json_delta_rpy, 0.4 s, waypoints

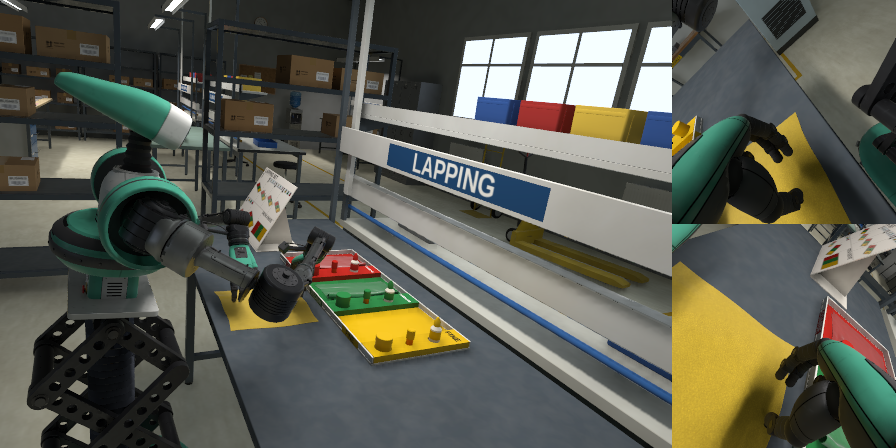R 489 -25 902, 1 1 -100, 9 100 1, 39, tips 15 20 124, 24 74 125, 6 74 125, -10 40 66, -21 39 59. L 296 -12 904, 0 0 -100, 10 99 0, 38, tips 15 -20 124, 24 -73 125, 6 -73 125, -10 -40 66, -22 -39 59. Base. Camera -89 -1195 1491, 49 83 -27, 87 -48 11

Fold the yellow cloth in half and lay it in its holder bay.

{"right": {"position": {"x": -0.2, "y": 0.3, "z": -3.7}, "rotation": {"roll": 0.0, "pitch": 0.2, "yaw": 0.2}, "thumb": {"thumb_x": 0.1, "thumb_y": -0.2, "thumb_z": 0.0}, "index": {"index_x": 0.0, "index_y": 0.1, "index_z": 0.0}, "middle": {"middle_x": 0.0, "middle_y": 0.1, "middle_z": 0.0}, "ring": {"ring_x": -0.1, "ring_y": 0.8, "ring_z": -1.0}, "little": {"little_x": 0.6, "little_y": 0.1, "little_z": -0.6}}, "left": {"position": {"x": 0.3, "y": 1.4, "z": -4.4}, "grip": 0.41, "thumb": {"thumb_x": 0.2, "thumb_y": 0.6, "thumb_z": 0.0}, "index": {"index_x": 0.0, "index_y": -0.4, "index_z": 0.0}, "middle": {"middle_x": 0.0, "middle_y": -0.1, "middle_z": 0.0}, "ring": {"ring_x": 0.0, "ring_y": 0.1, "ring_z": 0.0}, "little": {"little_x": 0.5, "little_y": 0.0, "little_z": -0.9}}, "base": {"forward": -0.1, "left": 0.3, "turn_left": 0.0}}
